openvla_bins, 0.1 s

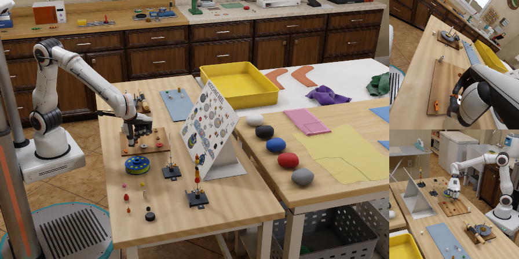R -265 64 1903, 2 88 48, 23 -47 85, 0, tips 25 51 154, 26 80 156, 9 62 95, -14 58 85, -31 57 77. Base. Camera 999, -2 -88 -48

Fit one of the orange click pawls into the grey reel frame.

126 116 131 128 137 133 0 128 128 128 128 128 128 128 128 128 128 128 128 128 128 128 128 128 128
